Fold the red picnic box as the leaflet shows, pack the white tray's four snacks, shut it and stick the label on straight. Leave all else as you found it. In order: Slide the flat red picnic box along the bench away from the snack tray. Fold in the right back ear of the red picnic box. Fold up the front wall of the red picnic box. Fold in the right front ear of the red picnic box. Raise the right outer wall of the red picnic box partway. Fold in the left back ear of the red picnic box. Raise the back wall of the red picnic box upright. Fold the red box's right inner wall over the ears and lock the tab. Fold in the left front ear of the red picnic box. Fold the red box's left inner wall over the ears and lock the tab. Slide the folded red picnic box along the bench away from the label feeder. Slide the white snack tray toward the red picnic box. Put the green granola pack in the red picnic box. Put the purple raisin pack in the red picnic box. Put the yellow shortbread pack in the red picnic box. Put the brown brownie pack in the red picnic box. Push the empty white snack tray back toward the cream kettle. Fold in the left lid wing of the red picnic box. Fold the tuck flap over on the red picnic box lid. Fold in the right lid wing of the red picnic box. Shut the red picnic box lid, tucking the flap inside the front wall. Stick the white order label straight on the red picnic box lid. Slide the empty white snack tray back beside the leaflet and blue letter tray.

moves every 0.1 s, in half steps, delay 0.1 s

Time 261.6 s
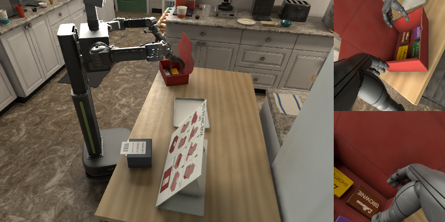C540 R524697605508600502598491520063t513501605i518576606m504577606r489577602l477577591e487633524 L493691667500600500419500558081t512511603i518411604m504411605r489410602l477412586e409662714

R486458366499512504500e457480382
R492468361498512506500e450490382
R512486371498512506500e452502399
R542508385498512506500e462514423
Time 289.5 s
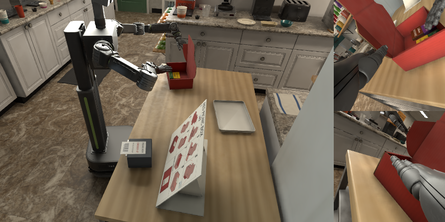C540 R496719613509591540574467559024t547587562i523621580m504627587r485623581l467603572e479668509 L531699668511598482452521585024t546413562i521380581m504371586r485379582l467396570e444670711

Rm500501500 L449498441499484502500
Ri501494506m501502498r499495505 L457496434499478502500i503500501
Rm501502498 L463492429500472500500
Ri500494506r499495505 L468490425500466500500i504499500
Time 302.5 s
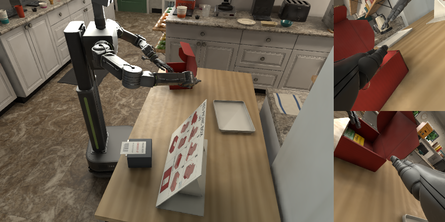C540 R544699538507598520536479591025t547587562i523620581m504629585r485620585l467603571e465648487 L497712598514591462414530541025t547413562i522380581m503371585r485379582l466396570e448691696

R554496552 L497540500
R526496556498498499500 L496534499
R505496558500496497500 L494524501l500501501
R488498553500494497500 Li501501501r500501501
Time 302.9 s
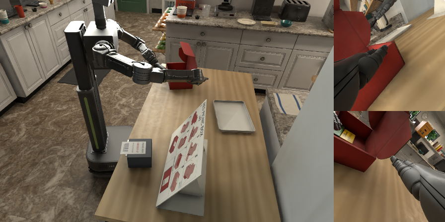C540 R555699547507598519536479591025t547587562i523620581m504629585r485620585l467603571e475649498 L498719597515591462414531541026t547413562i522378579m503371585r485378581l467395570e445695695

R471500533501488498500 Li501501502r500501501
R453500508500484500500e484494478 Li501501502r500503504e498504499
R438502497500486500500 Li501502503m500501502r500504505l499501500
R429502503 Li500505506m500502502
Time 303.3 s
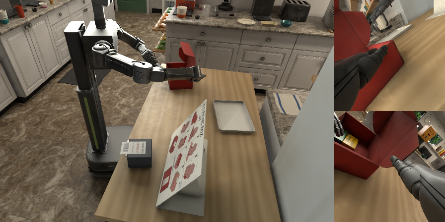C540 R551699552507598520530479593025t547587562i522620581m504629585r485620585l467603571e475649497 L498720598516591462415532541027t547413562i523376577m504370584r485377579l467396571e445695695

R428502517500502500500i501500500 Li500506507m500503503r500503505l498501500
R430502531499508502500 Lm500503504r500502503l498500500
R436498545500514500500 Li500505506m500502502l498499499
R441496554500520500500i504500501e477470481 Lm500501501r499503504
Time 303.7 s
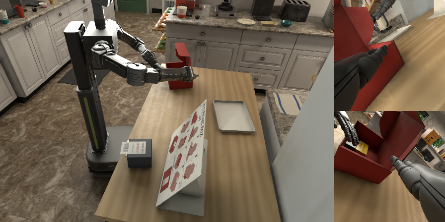C540 R540700553507598520530479593025t547587562i520621581m504629585r485620585l467603571e468647490 L497719597517591462415533541025t547413562i523379580m504372586r486375578l467397571e445696695

R447494560500526500500i504500501e484462488 Lr499503504l499500500e506496499
R450494562499530502500 Lm500499498r499503503l499501501
R456492567499534502500i505500500e501446508 Lm500499498r499502502
R463492572497538500500i506500500e514442522 Lm500499499r499501500l499501502
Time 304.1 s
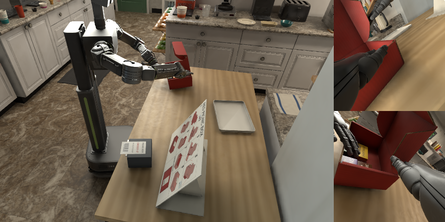C540 R531699561509598519543479588025t547587562i519620582m504629585r485620585l467603571e464642487 L497720597516591463415532541024t547413562i523381583m504373587r485379583l466396570e445695695

R469492577498540499500i506501499e524452532 L500510503498500506500i499501502r499501501l499501501
R475492578500544500500i506501499e529480531 Lr500501500l500501502
R485492578501546498500i506501499e541510539 Li500502502l500501501
R500494579502548497500i503501498e549524545 Li501504505r501500500
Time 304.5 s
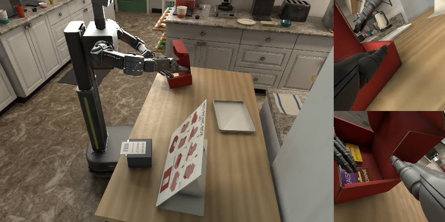C540 R525698574512598515565481573024t547587562i525620582m500627587r485620585l467603571e468635492 L498720598516591462414531540026t547413562i522378580m504371586r484380584l466398573e445695695

R514494579501546496500i499502498m504501498 L497508500i501506506r500499499l501500499
R523496574501542496500i497502498
R520496554500528497500i497501498m505503496 Li501504504r500499500
R512498528501516498500i498501499m504503496 Ll500498497
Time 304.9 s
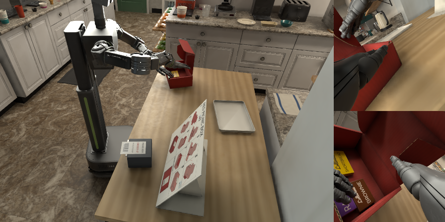C540 R527698586517598511582480554024t547587562i524621581m502625589r485620585l467603571e477638501 L498720598515591462414531540024t547413562i521380582m504372586r485379582l467399575e445695695

Ri499499500m504504496 Li502503503
Ri499499501 Li502502502l500498496
Li502502502r501503504l500498496
Lr501504504l500498495
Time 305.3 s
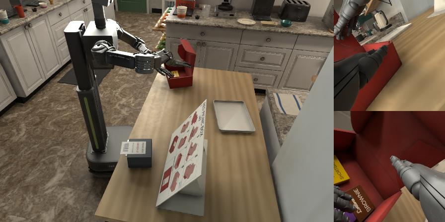C540 R528698588518598511584479550024t547587562i522621581m505627587r485620584l467603571e478639502 L498720598515591462414531541024t547413562i522381583m504372586r485377581l467399574e445694695

R493500490498490499500m500503497 Lr501504504l499498495
R481500469498476499500 Ll499498495
R472502443498464499500m499503496 Lr500500499l499498496
R470502422499458502500m499503497 Lr500499499
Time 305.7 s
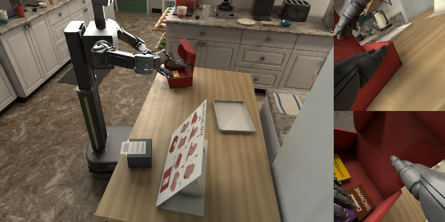C540 R526698586517598512580479556025t547587562i522620581m506629585r485620584l467603571e474639497 L498720598515591462414531541024t547413562i523381582m504372586r486380584l466396569e445695695

R480504409500460500500
R493502404502468501500m498501499e436486441 Lr500501501
R508498400502478501500e438500445 Lr499500500
R520488401502484504500m499499501e445518453 Li501501502r499500500l500500501
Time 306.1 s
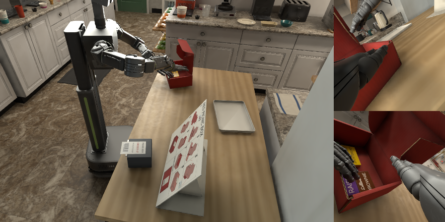C540 R523699571514598515566479572026t547587562i522620581m504631583r485620584l467603571e463637487 L497720598515591462414531540024t547413562i523381582m504372586r486379582l466396568e445695695

R521462416507490510500e455524463 Lm500499500r499500501
R516422447513492519500 Li501501501r500500501l500500502
R511390481520496530500m500501498 Li501501502r500501501
R513376509523496536500m500501498 Lm500499499r500502502
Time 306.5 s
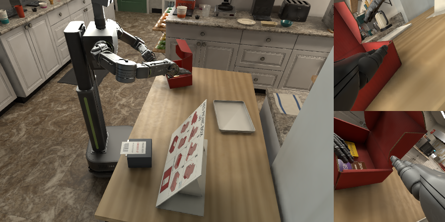C540 R526694559508598519563480575025t547587562i522620581m504629586r485620584l467603571e457639482 L498720598515591462414531540025t547413562i523379581m504370585r485377581l466395569e445695695

R525390540525498538500m500501498 Li500501501m500500499
R542418572523498536500 Lm500501500r500501500l501501501
R556448600521498535500e589484585 Lm500500499r500500499l501501502
R564468613519500531500m500502497e596488602 Li500502502m500501501
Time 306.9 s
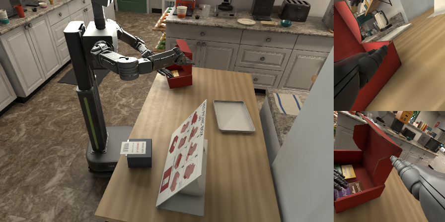C540 R530675563488594532566484574024t547587562i522620581m504627588r485620584l467603571e462636486 L497720598515591462414531540025t547413562i523379581m504371585r485379582l466396570e445695695

R557482623517500527500e587496605 Lr500501501l500501502
R538490629515500521500e573502600 Lr500501501l500501501
R513500635509500514500i503501499e559500592 Lm500501501r500500501l500502502
R490506636e543492581 Lm500501501r500500501l500501501
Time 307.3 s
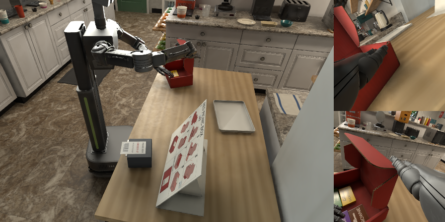C540 R539671583472587541567488573024t547587562i521620582m504627589r485620584l467603571e477635503 L498720598515591462414531540025t547413562i521378580m504371585r485379582l467397572e445695695

R468516613 Li502503504m500501502
R447524573 Ll499498497
R432528532 Li502503504m500500501l499498496
R426526503i499500500 Li501504505m499500500
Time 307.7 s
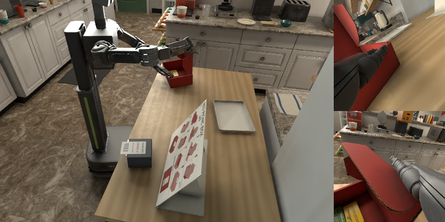C540 R536673602469585542568489573024t547587562i523621581m504627589r485620584l467603571e482633513 L498720598515591462414531540025t547413562i522378580m504371586r485378582l467399575e445695695

R421524492 Lm500501501l500497496
R422526488e474484461 Lm500502501l500497496
R424530489
R425534490 Lr500499499l499498497
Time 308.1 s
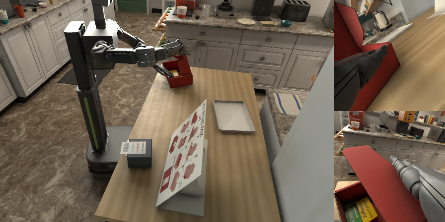C540 R523677602470585543568488572024t547587562i522621581m504627589r485620584l467603571e479631506 L498720598515591462414531540025t547413562i522379581m503371586r485379583l467398574e445695695

R428540490 L496498502500500503500m500500499
R431544490 L495480506500496503500m500499498
R443542493 L487470515500498497500i501503503m500499498
R461528496 L470468525498506489500i501503503m500498497l500499498
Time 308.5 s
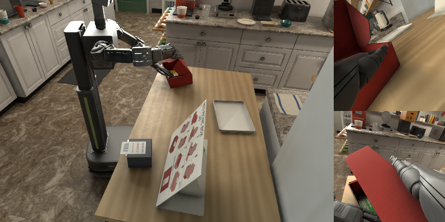C540 R512683600470585543568488572024t547587562i522621581m504627589r485620584l467603571e475629502 L497719598515591462413531540024t547413562i523381583m504373588r485378581l467398573e445695695

R476516500 L452478532497516480500i500499498m500500499
R483512500 L441492537496524475500i499497497
R486514499 L437500536496528472500m500500499
R484518498 L435502535496528472500i499498498m500496495
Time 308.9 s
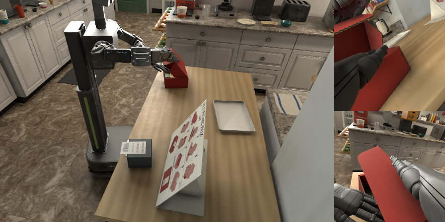C540 R506687600469585543568488572024t547587562i522621581m504627589r485620584l467603571e474629500 L490715603522589459421541546022t547413562i523380582m504375591r485378581l467399574e436692705

R480520498 L443490531496526475500
R478524496m500502497 L458472524497520480500m500496495
R480520498m500502497 L477464515498514489500
R487514498m500502497r500501499 L488474506
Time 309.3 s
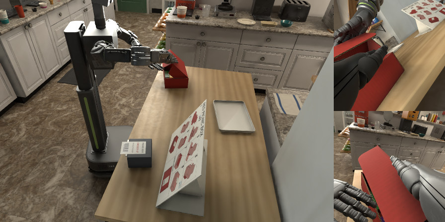C540 R503690599470585543568488572024t547587562i522621581m504627588r485621584l467603571e473628500 L482713608528584454435552555024t547413562i522379581m504374589r485378581l467399574e428687712

Rm499502497r500501498
Rm499502496r500501498
Rm499502496
Rm499502496r499501498
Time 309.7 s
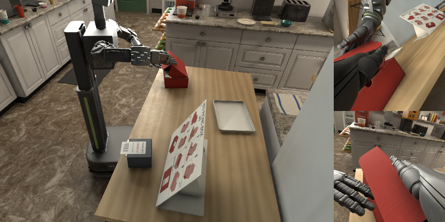C540 R503691599469585543568488572025t547587562i522621581m504628587r486621583l467603571e473628500 L481710609528584453436553556024t547413562i522379581m504374589r485378581l467398574e428685713

Rm499502496r499501497
Rm499502495r499501497
Rm500502495
Rm500501498 L498498499
Rm501499502r500501500
Rr501499502 Ll500500499
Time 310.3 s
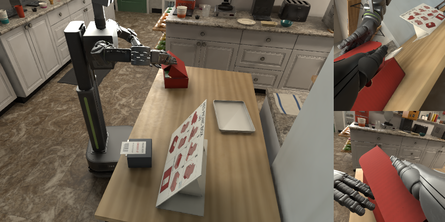C540 R503692599469585543568488572026t547587562i522621581m503630583r485622581l467603571e473628500 L481710609528584453436553556024t547413562i522379581m504374589r485378581l467398573e428685713

Rr501499502 L498500499
hold
Rl500499501 Ll500498497
hold
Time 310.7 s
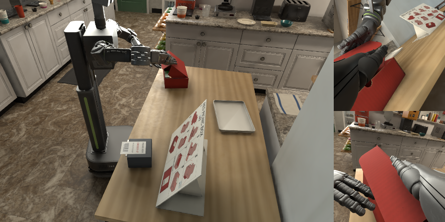C540 R503691599469585543568488572025t547587562i522621581m504628586r486622582l467603571e474628500 L481710608528584453436553556024t547413562i522379581m504374589r485378581l467400575e428686713

R502500501 B498500500
R509502501 B495500500
R516500502l500499501 Ll499498497 B491500500
R520500502 B488500500
R525500503l500499502 B487500500
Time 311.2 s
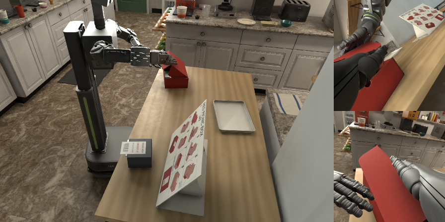C540 R502692599469585543568488572025t547587562i522621581m504628586r486622582l467603571e471630500 L479710608528584453436553556024t547413562i522379581m504374589r485378581l467399574e425686712

R525500503e511520508 B488500500
R523500502r500501499e508512506 B490500500
R516500502r499500500l500499501 B494500500
hold
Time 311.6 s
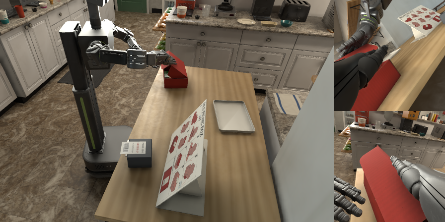C540 R502692599469585543568488572025t547587562i522621581m504629586r486622582l466603572e469632501 L474710608528584453436553556024t547413562i522379581m504374589r485378581l467399574e421686712

hold
hold
hold
hold
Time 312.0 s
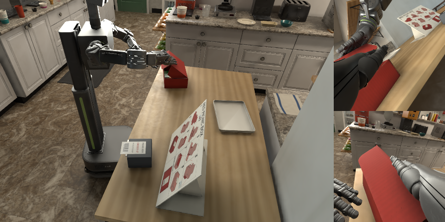C540 R503692599469585543568488572025t547587562i522621581m504629586r485622582l467603572e468633501 L474710608528584453436553556024t547413562i522379581m504374589r485378581l467399574e421686712

Rl499500500
Re502528494
Rl500500499e499548484
Rl501500500e499568482
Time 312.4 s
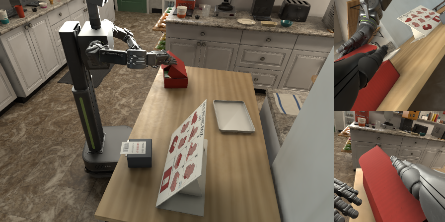C540 R503692599469585543568488572025t547587562i522621581m504629586r485622582l466603572e468633501 L474710608528584453436553556024t547413562i522379581m504374589r485378581l467398574e420686712

Re495578479
Re497586483
Re494590491
Re492594494
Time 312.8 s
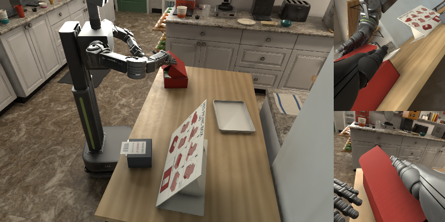C540 R502692599469585542568489572025t547587562i522621581m504629586r485622582l467603571e468649497 L474710608528584453436553556024t547413562i522379581m504373589r485378581l467398573e421686712

Re491586499 Ll500500499
Lm500498497
hold
Ll500498497
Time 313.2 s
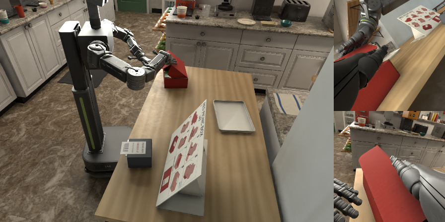C540 R503692599469585542568489572025t547587562i522621581m504629586r485622582l467603571e466658497 L474710608528584453436553556024t547413562i522379581m504373589r485378581l467399575e420685712

hold
hold
R488500503500504500500 L498490516500512500500
R476500505500508500500 L499480529501522498500
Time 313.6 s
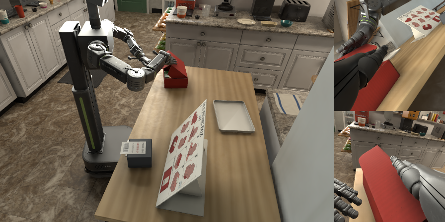C540 R503692599469585542568489572025t547587562i522621581m504629586r485622582l467603571e466659497 L474710608528584453436553556024t547413562i522379581m504374589r485378581l467399575e420685712

R468500507500512500500 L500478530500520497500l499498497
R465498507501512498500
R464498509501512498500l500500499
R467498508500512500500r501500500 L499498502500502500500
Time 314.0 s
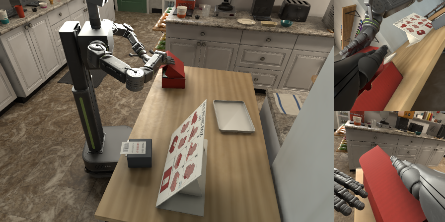C540 R498692600472585544573488568025t547587562i522621581m504629586r485622582l467604571e465658495 L474708612524583450443553562024t547413562i522379581m504374589r485378581l467399574e420677716

R476500505l500499500
R486500502l500500501
Ri501499501l500499502
Rl500499501
